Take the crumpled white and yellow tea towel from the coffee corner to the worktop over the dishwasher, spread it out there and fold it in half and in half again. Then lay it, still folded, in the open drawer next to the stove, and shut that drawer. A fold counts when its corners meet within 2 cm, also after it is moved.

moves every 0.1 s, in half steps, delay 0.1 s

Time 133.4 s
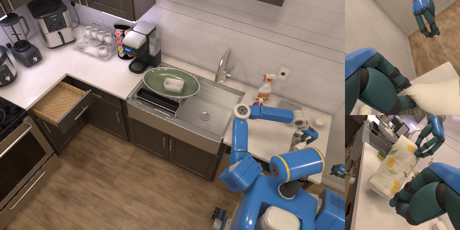C552 R756845413479593529445464575000t513547619i525547625m503550625e773805301 L722828455510600497402510519006t513473624i522452625m504452626e613783472

R478490504502504499500 L448488513501468502500
R479488506502504501500m500501501 L446488513501468502500
R479488506502504501500 L446488515499468502500
R479490508 L446488515499468502500
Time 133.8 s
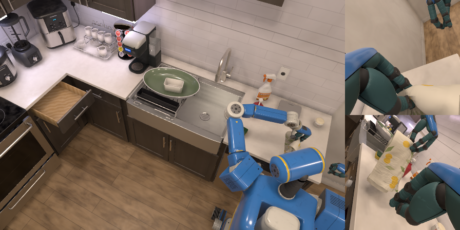C552 R753844414479593531447463576000t513547620i525547625m503550626e773804301 L712826458510600500401510497006t511473624i522453625m504451626e602777470

R479490506502504499500 L446486515501468502500
R479488506502504501500 L446488515500468500500
R479488506501504502500 L446488515500468500500t509459482m502516491e456480484
R479490506501504502500 L446488515501468502500e458480483
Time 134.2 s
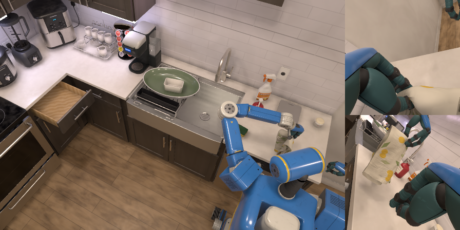C552 R749842416479592532450462577000t511545620i524546624m503551627e773803301 L701824462509600501404509475005t510473624i521454624m504451626e592772468

R479490506 L446488515501468502500e460482482
R479490506502504499500 L446488515499468502500t511458482e464488483
R479488506502504499500 L446488515499468502500e462490484
R479490506502504501500i499501500 L446488515501470502500e463488481
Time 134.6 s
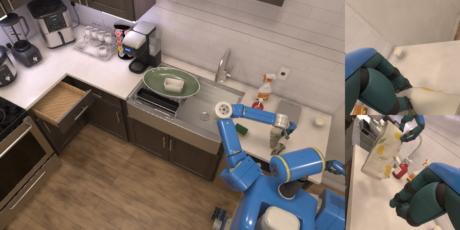C552 R746841417480592533452461579000t511545620i524546624m503551627e773800302 L691822465508600503412508454005t508473624i521455624m503450626e583769464

R479490506 L446488515501470502500
R479490506502504501500i499501500 L448488515500468500500t512458482
R479488506 L446488515500468500500i496522487
R479488506502504501500i500502501 L446488515501468502500
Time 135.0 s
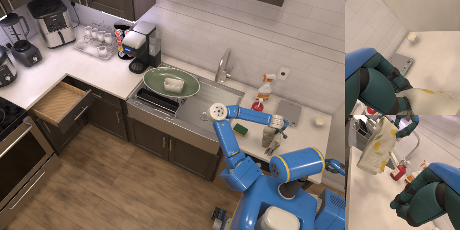C552 R742839419480591535454460579000t510544620i522544623m503551627e773797303 L681820469507600505424508436005t506472624i521455624m503450627e576767460

R479490506502504499500 L446488515499468502500
R479490506502504499500 L446490515499468502500
R481490506502504501500 L448490515501468502500
R481490506m500499499 L451488512501470502500
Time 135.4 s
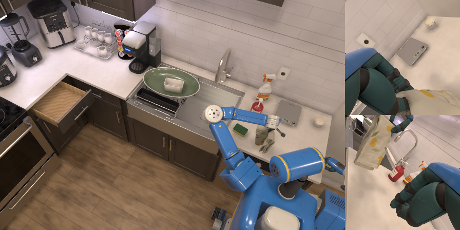C552 R738837421481591536456459580000t510544620i523546624m503551627e773794304 L670819472505600505439507421004t505472623i521457623m503450627e569767457

R483492505501502502500 L459490510500476500500
R488492503500502500500 L469492509500482500500
R492494500500502500500 L481494506501490502500
R496496499
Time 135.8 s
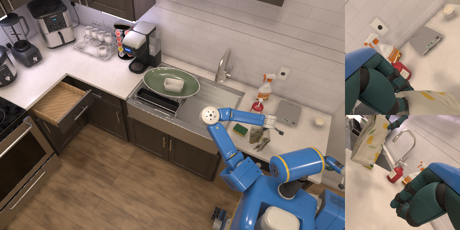C552 R735836422481591537458458580000t510544620i523546624m503552626e773791306 L663817474504600506452507412003t504472623i521457623m503450627e565767454

L498496499500498500500
hold
hold
hold
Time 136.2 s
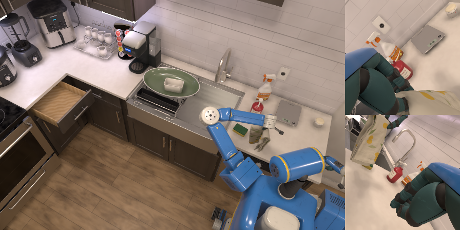C552 R735836422480591537458458581000t510544620i523546624m503552626e773791306 L662817475503600506454507412003t504472623i521457623m503450627e565767454

hold
hold
hold
hold
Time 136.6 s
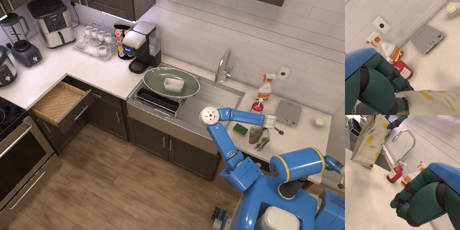C552 R735836422480591537458458581000t510544620i523546624m503552626e773791306 L662817475503600506454507412003t504472623i521457623m503450627e565767454

hold
hold
hold
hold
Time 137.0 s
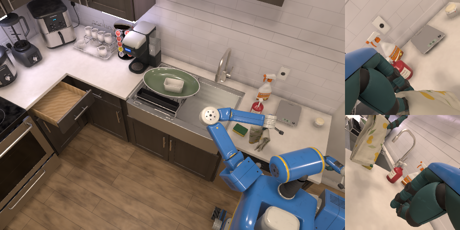C552 R735836422480591537458458581000t510544620i523546624m503552626e773791306 L662817475503600506453507412003t504472623i521457623m503450627e565767454

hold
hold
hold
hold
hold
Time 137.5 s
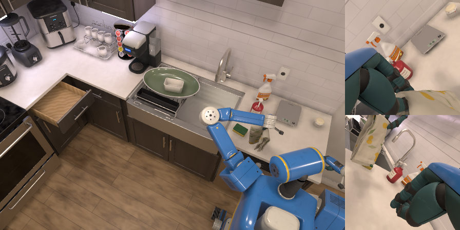C552 R735836422480591537458458581000t510544620i523546624m503552626e773791306 L662817475503600506453507412003t504472623i521457623m503450627e565767454

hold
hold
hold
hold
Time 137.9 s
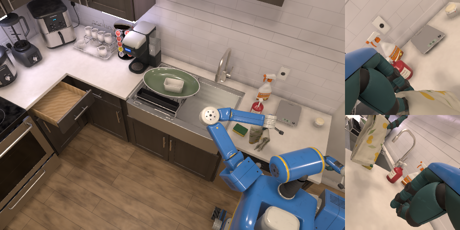C552 R735836422480591537458458581000t510544620i523546624m503552626e773791306 L662817475503600506453507412003t504472623i521457623m503450627e565767454

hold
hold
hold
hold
B500502500
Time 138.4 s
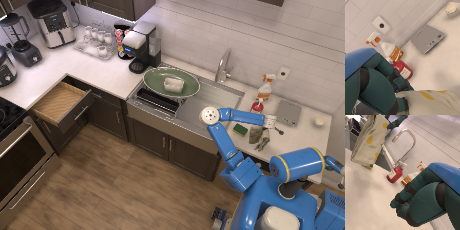C552 R735836422480591537458458581000t510544620i523546624m503552626e773791306 L662817475503600506453507412003t504472623i521457623m503450627e565767454

B499505500
L496498499 B498508500
B497512499
B497516499
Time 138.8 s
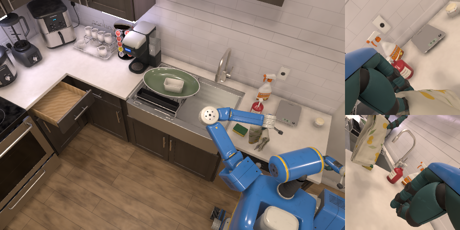C552 R734836422480591537458458581000t510544620i523546624m503552626e772791306 L661817475503600507453507412003t504472623i521457623m503450627e563767454

B496519499
B495523499
B494526499
B494529499
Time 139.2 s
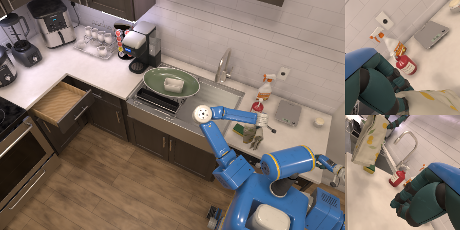C552 R724836424480591537459458581000t510544620i523546624m503552626e763790308 L652817477503600506453507412003t504472623i521457623m503450627e554767456

B493532499
B492536499
B492539498
B491542498
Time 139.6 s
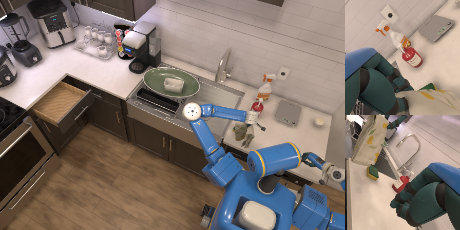C552 R710836428480591537459458581000t510544620i523546624m503552626e749790311 L637817481503600506453507412003t504472623i521457623m503450627e541767460

B490544498
B490548498
B490551498
B489553498
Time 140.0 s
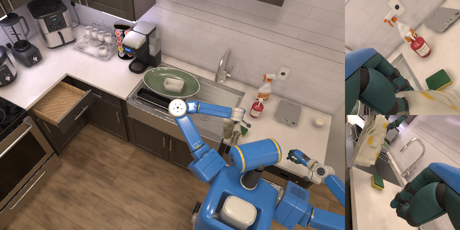C552 R690836433481591538459458581000t510544620i523546624m503552626e729790316 L618817486503600506452507412003t504472623i521457623m503450627e522767466

B488555498
B487558498
B487559498
B487562498
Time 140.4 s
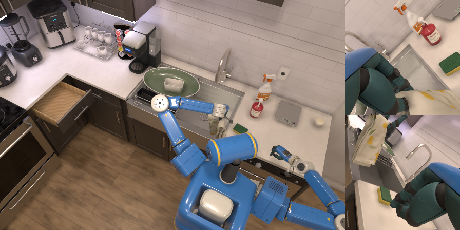C552 R666836439481591538460458581000t510544620i523546624m503552626e705790322 L594817493503600506452507413003t504472623i521457623m503450627e499767473

B486563497
B486565497
B486566497
B485569497
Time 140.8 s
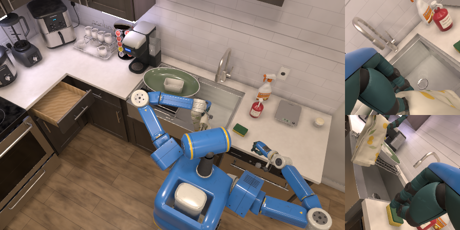C552 R638836446481591538461458582000t510544620i523546624m503552626e677791328 L567817500503600506451507413003t504472623i521457623m503450627e472767481

B485570497
B485571498
B485571498
B484572497
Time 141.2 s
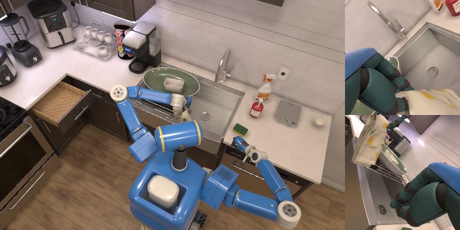C552 R608836454482591538461458582000t510544620i523546624m503552626e646791336 L537817509504600506450507413004t504472623i521457623m503450627e442767490

B485573497
B484574497
B484573497
B484573497
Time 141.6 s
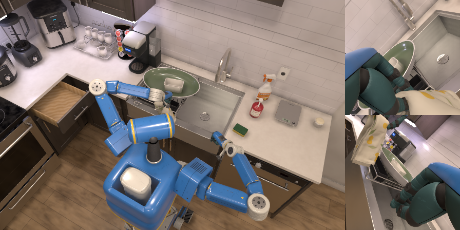C552 R577836462482591538462458582000t510544620i523546624m503552626e614791344 L507817518504600506450507414004t504472623i521457623m503450627e412767501

B485573497
B485572497
B485572497
B485572497
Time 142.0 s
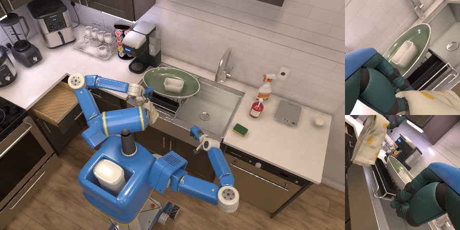C552 R546836471482591538463458583000t510544620i523546624m503552626e582791352 L476817528504600506449507414004t504472623i521457623m503450627e381767511

B485570497
B484570497
B485569498
B486568498
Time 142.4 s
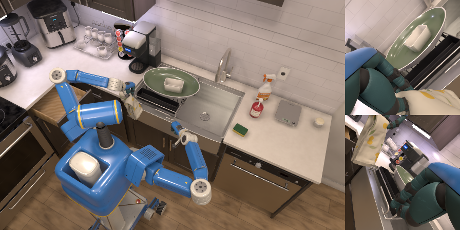C552 R516836480483591538464458583000t510544620i523546624m503552626e551791361 L447817537504600506448507415004t504472623i521457623m503450627e352767521

B486565497
B486565497
B487562498
B487560498
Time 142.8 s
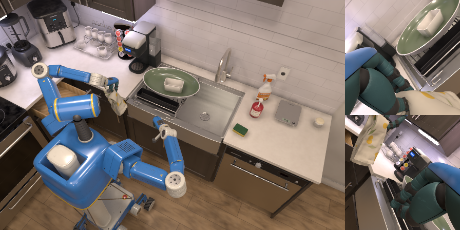C552 R488836489483591539464458583000t510544620i523546624m503552626e521791369 L419817546504600506447507415004t504472623i521457623m503450627e324767531

B487558497
B488555497
B489553498
B489550498
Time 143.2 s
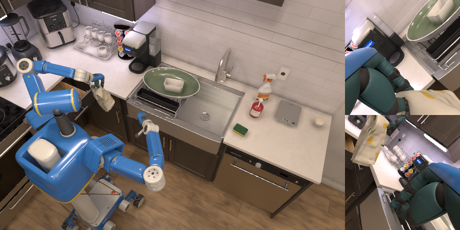C552 R464836496484591539465458584000t510544620i523546624m503552626e496791376 L395817554504600506447507416004t504472623i521457623m503450627e299767540

B490548498
B491545499
B491542499
B491540498
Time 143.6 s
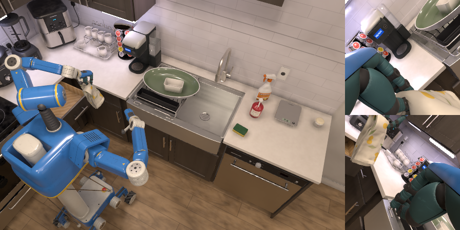C552 R444836503484591539465458584000t510544620i523546624m503552626e475791383 L376817561504600506446507416004t504472623i521457623m503450627e279767548

B492536498
B493533499
B494530499
B494526499
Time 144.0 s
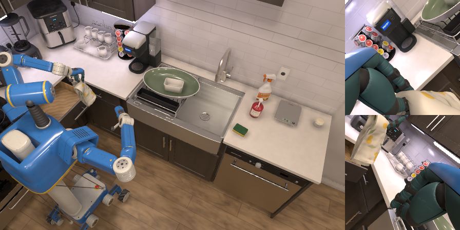C552 R429836507484591539465458584000t510544620i523546624m503552626e459791388 L361817566504600506446507416004t504472623i521457623m503450627e264767553

B495522499
B496520499
B497517499
B497512500
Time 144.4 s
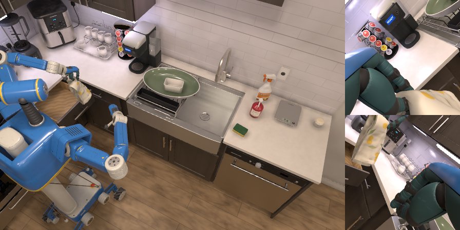C552 R420836510484591539466458584000t510544620i523546624m503552626e448791391 L352817569504600506446507416004t504472623i521457623m503450627e254767557

B498508500
B499505500
hold
hold
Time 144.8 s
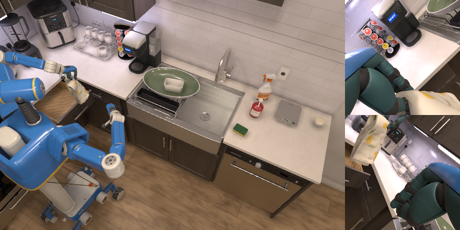C552 R416836512484591539466458584000t510544620i523546624m503552626e444791392 L349817571504600506446507416004t504472623i521457623m503450627e250767559

hold
hold
hold
hold
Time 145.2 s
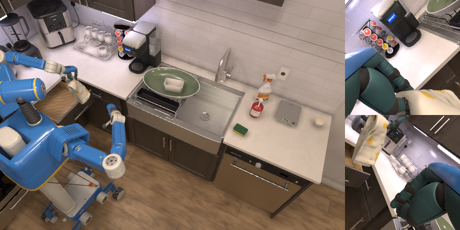C552 R417836511484591539466458584000t510544620i523546624m503552626e444791392 L349817570504600506446507416004t504472623i521457623m503450627e250767559

hold
hold
hold
hold
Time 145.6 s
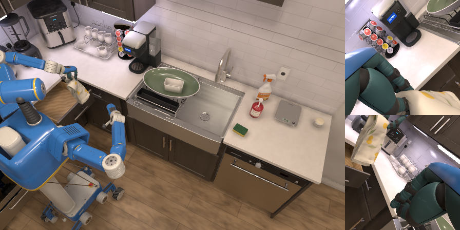C552 R417836511484591539466458584000t510544620i523546624m503552626e444791392 L349817570504600506446507416004t504472623i521457623m503450627e250767559

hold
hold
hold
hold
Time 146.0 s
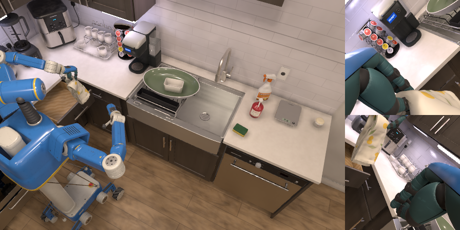C552 R417836511484591539466458584000t510544620i523546624m503552626e444791392 L349817570504600506446507416004t504472623i521457623m503450627e250767559

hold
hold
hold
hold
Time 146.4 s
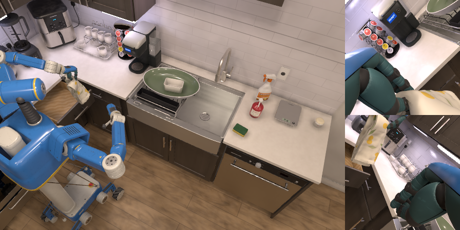C552 R417836511484591539466458584000t510544620i523546624m503552626e444791392 L349817570504600506446507416004t504472623i521457623m503450627e250767559

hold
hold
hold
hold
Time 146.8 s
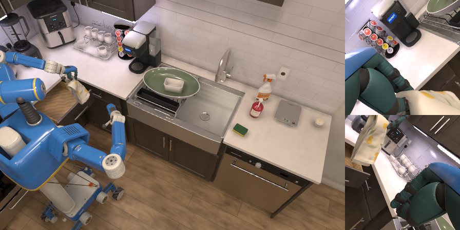C552 R417836511484591539466458584000t510544620i523546624m503552626e444791392 L349817570504600506446507416004t504472623i521457623m503450627e250767559

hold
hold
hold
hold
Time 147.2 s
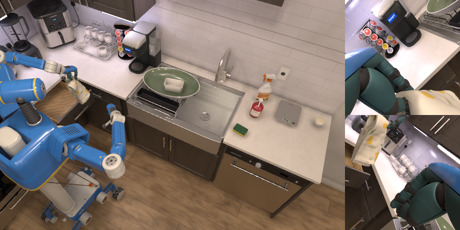C552 R417836511484591539466458584000t510544620i523546624m503552626e444791392 L349817570504600506446507416004t504472623i521457623m503450627e250767559

L482502511500492500500
L466506526500484500500
L448512542498474501500
L436514552498468501500
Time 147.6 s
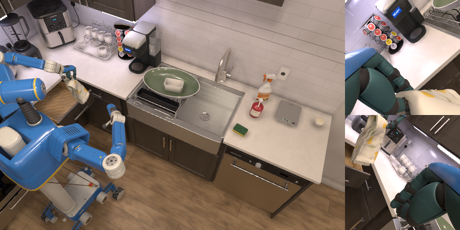C552 R417836511484591539466458584000t510544620i523546624m503552626e444791392 L345818574503600506452507413003t504472623i521457623m503450627e248768558

L430516560498464501500
L430516560498464501500
L430516560498464501500
L432516559498464501500
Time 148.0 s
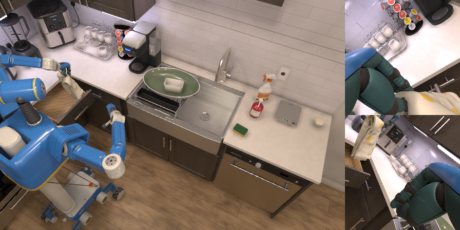C552 R417836511484591539466458584000t510544620i523546624m503552626e444791392 L332822586502600505474505404003t503472623i521458622m503450627e241771555

L431520557498464501500
L433524557498464501500
L436532554498464501500t517459483e490506495
L440536551498464501500
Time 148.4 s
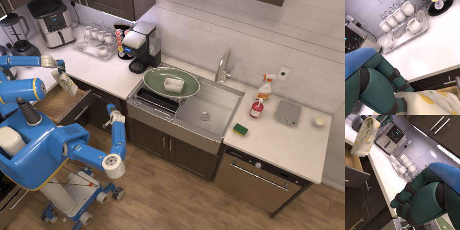C552 R417836511484591539466458584000t510544620i523546624m503552626e444791392 L318827598501600503499503400002t501471623i520459622m503450627e236774552

L447542546498464501500
L450550543498464501500
L454552542498466501500
L455552540498468501500
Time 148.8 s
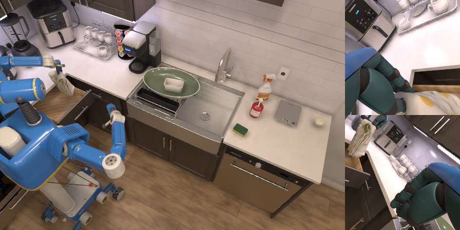C552 R417836511484591539466458584000t510544620i523546624m503552626e444791392 L308837607500600502524502403001t500471622i520460622m503450627e235776552

L463542531498472499500
L473530520498480501500
L486514508500488500500
L494504502500496500500
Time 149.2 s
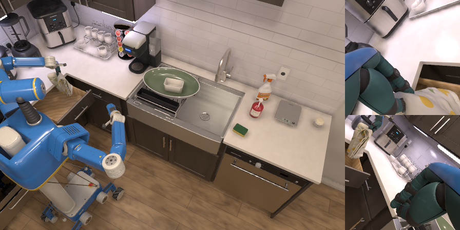C552 R417836511484591539466458584000t510544620i523546624m503552626e444791392 L301845614500600500540500408001t499471622i520461621m503450627e236779555

L499496498
hold
hold
hold
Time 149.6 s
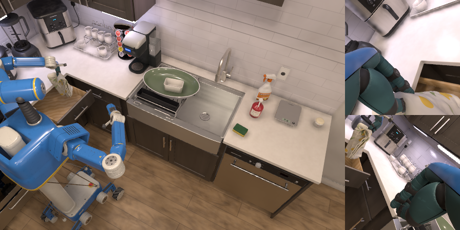C552 R417836511484591539466458584000t510544620i523546624m503552626e444791392 L301846614500600500541500409000t499471622i520461621m503450627e236779555

hold
L501496498
hold
L501496498
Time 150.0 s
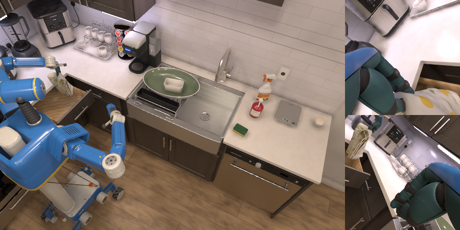C552 R417836511484591539466458584000t510544620i523546624m503552626e444791392 L301846614500600500541500409001t499471622i520461621m503450627e237779555

hold
hold
hold
hold
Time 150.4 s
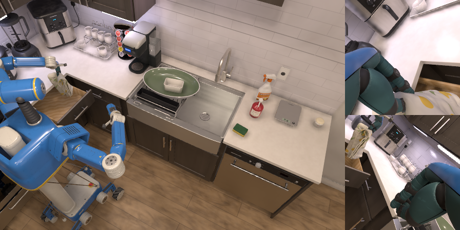C552 R417836511484591539466458584000t510544620i523546624m503552626e444791392 L301846614500600500541500409000t499471622i520461621m503450627e237779555

hold
hold
hold
hold
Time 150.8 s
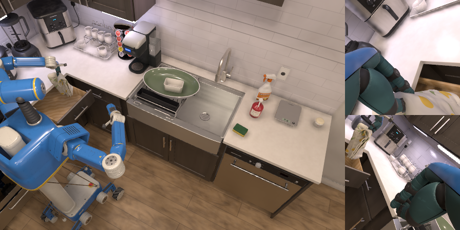C552 R417836511484591539466458584000t510544620i523546624m503552626e444791392 L301846614500600500541500409000t499471622i520461621m503450627e237779555

hold
hold
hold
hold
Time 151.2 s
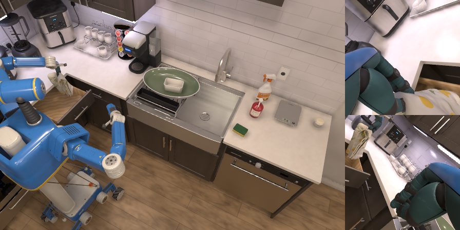C552 R417836511484591539466458584000t510544620i523546624m503552626e444791392 L301846614500600500541500409000t499471622i520461621m503450627e237779555

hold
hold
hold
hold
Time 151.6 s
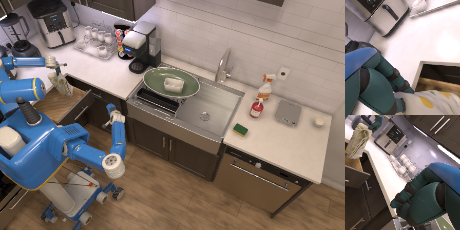C552 R417836511484591539466458584000t510544620i523546624m503552626e444791392 L301846614500600500541500409000t499471622i520461621m503450627e237779555

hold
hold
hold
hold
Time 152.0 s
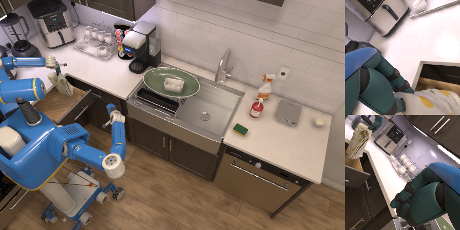C552 R417836511484591539466458584000t510544620i523546624m503552626e444791392 L301846614500600500541500409000t499471622i520461621m503450627e237779555

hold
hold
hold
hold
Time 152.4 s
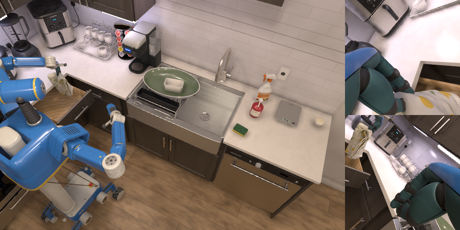C552 R417836511484591539466458584000t510544620i523546624m503552626e444791392 L301846614500600500541500409000t499471622i520461621m503450627e237779555

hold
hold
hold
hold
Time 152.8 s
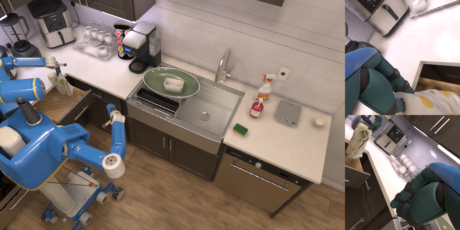C552 R417836511484591539466458584000t510544620i523546624m503552626e444791392 L301846614500600500541500409000t499471622i520461621m503450627e237779555

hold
L501518502500496500500
L502542506500492500500
L501566512500490500500
